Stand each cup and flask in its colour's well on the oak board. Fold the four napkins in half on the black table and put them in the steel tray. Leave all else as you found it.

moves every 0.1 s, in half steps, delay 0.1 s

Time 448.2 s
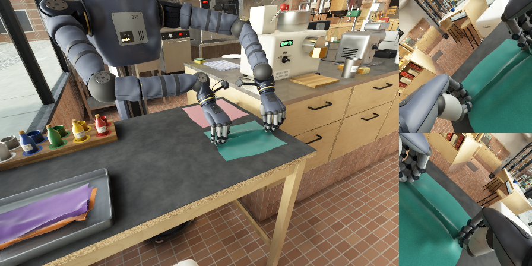C531 R516596404502600495553494415000t515536624i521550626m503550625r487547621l472549610e425542401 L561597421502600495482505598000t516459623i521446625m504446625r487450622l473448609e548513517

R500490500 L498488501
R498492501 L500492500
R498496501 L500496500
hold
hold
hold
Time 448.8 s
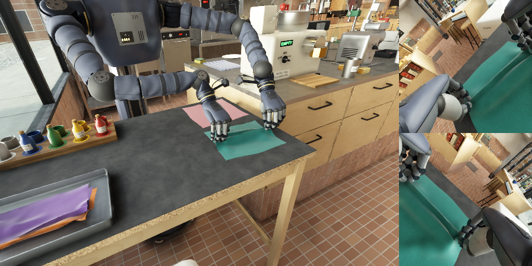C531 R515595404502600495553494415000t515536624i521550626m503550625r487547621l472549610e425542401 L561595421502600495482505598000t516459623i521446625m504446624r487450622l473448609e548512518

R500494500 L500494500
R498488501 L499488503
R496484501 L497482503e503486508
R496480501 L497478503e504482505
R496476501 L497474503
R496474501 L495474504
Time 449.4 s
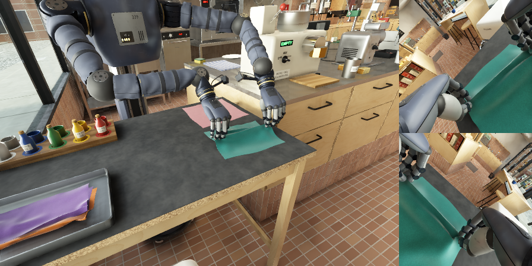C531 R515591404502600495553494415000t515536624i521550626m503550625r487547621l472549610e424540399 L561591421502600495482505598000t516459623i521446625m504446624r487450622l473448609e549509519

R496472501 L495472504
R497472503501498502500e500486489 L498470505
R497472503e500484489 L496470506
R495472504e499488492 L493472505
R493474505502500499500e497492492 L494472506500498500500
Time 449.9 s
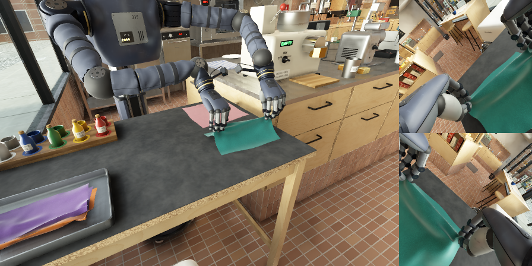C531 R514583405501600495554495416000t515536624i521550626m503550625r487547621l472549610e424537397 L560583423502600495482505598000t515459623i521446625m504446624r487450622l473448609e549505523

R493474505 L493472509
R492474507 L491474512
R491476510500498500500 L489476512
R489478510 L488478515501498502500
R488478513500498500500 L487480517
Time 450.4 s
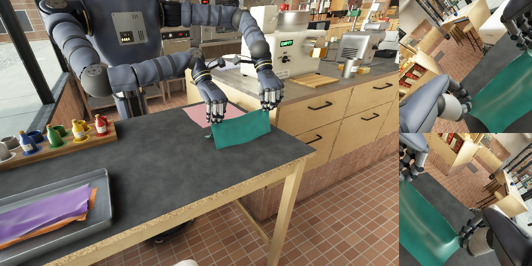C531 R512576407502600496554495416000t515536624i521550626m503550625r487547621l472549610e424536395 L557576425502600495481505598000t515459623i521446625m504446624r487450622l473448609e549503528

R488478513500496500500 L484482516500498500500
R486480514 L485482518500496500500
R484484516500498500500 L485484518
R484486516500498500500 L484486521500498500500
R484486516501498502500 L484486521502498499500
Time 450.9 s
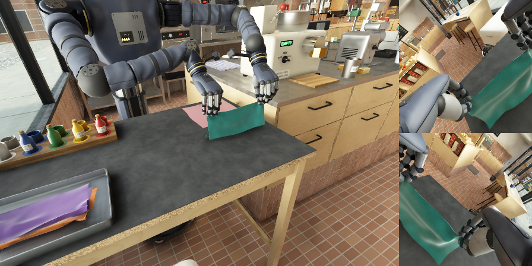C531 R508571411502600495556495418000t515536624i521550626m503550625r487547621l472549610e422536394 L553571430502600495479505598000t515459623i521446625m504446624r487450622l473448609e549501534

R484486516501498502500 L485486518502498499500
R488488513500498500500 L486488515500498500500
R489490510500498500500 L489490512
R493492509500498500500e500494494 L493494509
R494494506m501496499 L494496506
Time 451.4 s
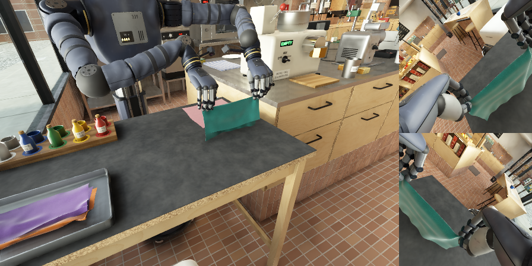C531 R504568414502600496558495419000t515536624i521550626m503550625r487547621l472549610e422535393 L550568435502600495477505597000t515459623i521446625m504446624r487450622l473448609e548500538

hold
L499498503500498500500
R500500500
L500500500
hold
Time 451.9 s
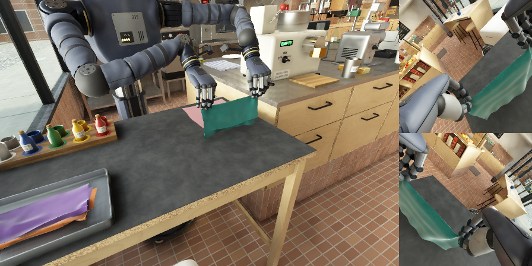C531 R504567415502600496558495419000t515535624i521550625m504550626r487547621l472549610e422535393 L549567436502600495476505597000t515459623i521446625m504446624r487450622l473448609e548500539

hold
hold
hold
hold
hold
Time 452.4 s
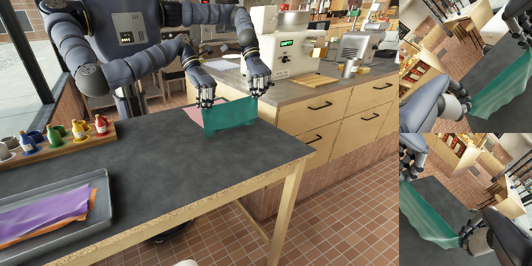C531 R504567415502600496558495419000t515535624i521550625m504550626r487547621l472549610e422535393 L549567436502600495476505597000t515459623i521446625m504446624r487450622l473448609e548500539

hold
R501504496 L502504495
R503508490 L503508490
R505512485 L505510485
R507514483 L507512483
R509516482 L507514483
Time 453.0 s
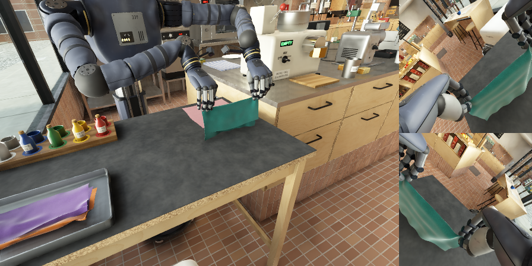C531 R505569413502600496558495419000t515535624i521550625m504550626r487547621l472549610e421535392 L550569433502600495476505597000t515459623i521446625m504446624r487450622l473448609e548502536

R509516482 L507516483
R507518483 L508518480
R508520480 L508520480e503504473
R508520480 L508520480e503500473
R508520480 L510518480e502506476
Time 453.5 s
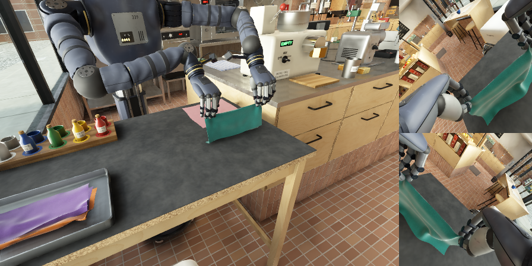C531 R507574407502600496558495419000t515535624i521550625m504550626r487547621l472549610e420536392 L553574428502600496476505597000t515459623i521446625m504446624r487450622l473448609e549503529

R509520482 L508518480
R508518480 L509520482
R508518480 L510520480
R508520480 L508520480
R508520480 L508520480
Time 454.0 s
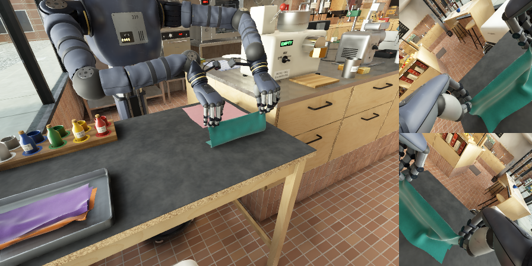C531 R510580402502600496558495419000t515535624i521550625m504550626r487547621l472549610e419537393 L555580422502600495476505597000t515459623i521446625m504446624r487450622l473448609e549506523

R509520482 L508520480
R510520481 L508518480
R509520482 L508518480
R509518482 L510520481
R508520480e502496499 L508520480
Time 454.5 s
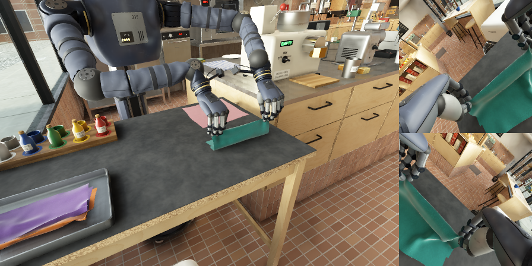C531 R512585397502600496558495419000t515535624i521550625m504550626r487547621l472549610e420538394 L558585417502600496476505597000t515459623i521446625m504446624r487450622l473448609e549509516

R508520480 L508520480
R508518480 L508520480
R508520480 L509520482
R508520480 L509520482
R508520480 L508520480
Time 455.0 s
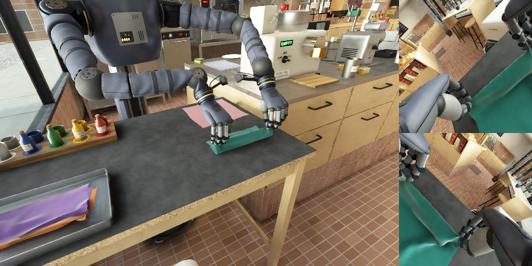C531 R515591391502600496558495419000t515535624i521550625m504550626r487547621l472549610e421538394 L560591412502600495476505597000t515459623i521446625m504446624r487450622l473448609e548512509

R508520480 L508518480
R509518482 L508518480
R509516484 L509518482
R507514485 L507514485
R504512488 L506510487
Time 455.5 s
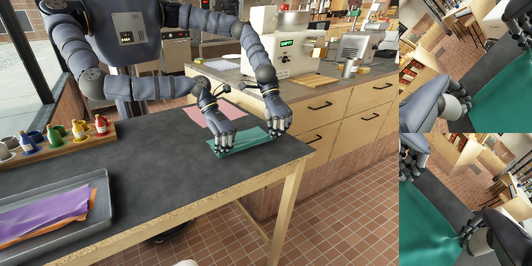C531 R517596386502600496558495419000t515535624i521550625m504550626r487547621l472549610e422539396 L563596406502600496476505597000t515459623i521446625m504446624r487450622l473448609e546515503

R505510490 L505508490
R505508490 L505508490
R505506490 L503508490
R504504492 L504506492e497498486
hold
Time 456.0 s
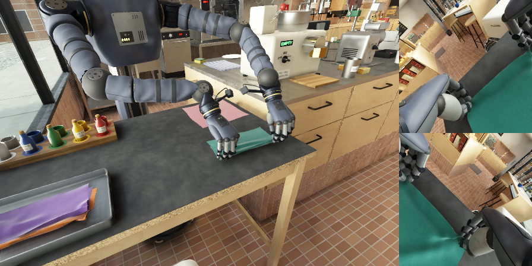C531 R519599383502600496558495419000t515535624i521550625m504550626r487547621l472549610e423539397 L564599404502600495476505597000t515459623i521446625m504446624r487450622l473448609e545516499

R500500500
hold
hold
hold
R498500501t501509498 L501500496
R497498503t501507499i499497499m500500499r500503500l500503500 L502498493t501498499i500502499m500499500r500497500l500497500
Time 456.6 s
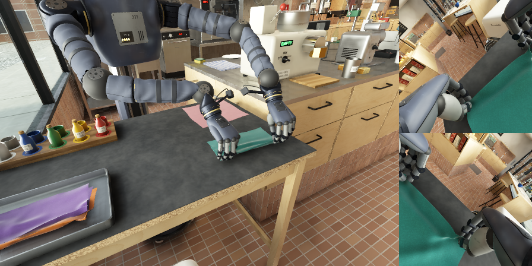C531 R519599383502600496558495419000t515535624i521550625m504550626r487547621l472549610e423539397 L564599403502600495476505597000t515459623i521446625m504446624r487450622l473448609e545516499

R500496500t500502500i500507501m500506499r500508500l500509500 L501496491t500503501i500498500m500496501r500493500l499494500
R501496497t500501500i500509501m500507499r500511501 L502494493t500507502i500494501m500494501r500489500l500492500
R503494497t500495500i500512500m500511499r500513500l500512500 L501494496t500510502i500492501m500493501l500493500
R503490497t500498500i500507499m500504500r500505500l501505500 L501492497t500506501i500495500m500496500r500495500l500493500
R502488499t500493500i500509498m500507500r500507500l500507500 L499488498t500506500i500495500m500495500r500495500l500492500
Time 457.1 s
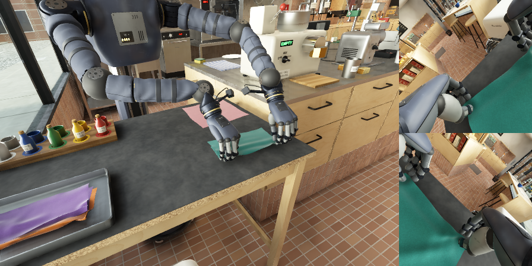C531 R519597383502600496558495419011t515534624i521559626m504560625r487561622l472562610e424538397 L564598401502600495476505597014t515468625i521438626m504438626r487439622l472438609e544516497

R501488502498500501500t500497500i500504499m500502500r500503500l500504500 L498486501500502500500t500502500i500498500m500498500r500497500l500496500
R500488506t500493500i500507500m500507500r500507500l500507500 L496488506t500505500i500495500m500495500r500494500l500495500
R501490510t500496500i500503500m500504500r500504500 L494490508t500503500i500497500m500498500r500497500l500497500
R500492511499502498500t500494500i500505500m500506500r500506500l500506500 L495494510498502501500t500506500i500495500m500495500r500494500l500494500
R498496513499504498500r500503500 L493496511t500503500i500498500m500498500r500498500l500497500
